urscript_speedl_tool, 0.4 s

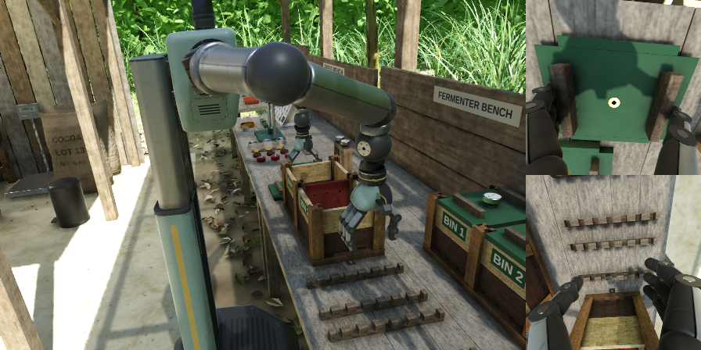R 216 496 773, 0 100 -1, -99 0 -16, 90, tips 0 -55 145, 23 53 146, 0 53 147, -23 53 147. L 145 660 1703, 0 100 0, 99 0 16, 126, tips 0 86 138, 23 -83 141, 0 -83 141, -23 -83 141. Base. Camera 690, -3 38 93, 100 8 0

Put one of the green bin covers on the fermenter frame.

speedl(in_tool([0.000, -0.001, 0.000, 0.00, 0.00, 0.00]), a=5) # right
rq_move(72) # right
set_thumb([0.000, 0.000, 0.000]) # right
set_index([0.000, 0.000, 0.000]) # right
set_middle([0.000, 0.000, 0.000]) # right
set_ring([0.000, 0.000, 0.000]) # right
speedl(in_tool([-0.002, -0.001, -0.037, 0.00, 0.00, 0.00]), a=5) # left
rq_move(0) # left
set_thumb([0.000, -0.042, 0.008]) # left
set_index([0.000, 0.023, 0.006]) # left
set_middle([0.000, 0.021, 0.006]) # left
set_ring([0.000, 0.022, 0.008]) # left
set_base([0.000, 0.000, 0.000])
